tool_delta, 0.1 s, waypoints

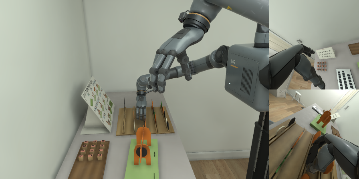R 31 647 1258, -1 100 0, -11 0 -99, 70, tips 16 3 123, 28 92 124, 6 89 124, -16 85 121. L 89 168 524, 0 100 0, 86 0 52, 96, tips 17 13 122, 29 -106 123, 6 -107 125, -18 -107 121. Base. Camera 701, -2 34 94, 100 4 0

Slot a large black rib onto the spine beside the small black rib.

R500500496499500500485t500502500i500497500m500500500r500500500 L501500500500499502500
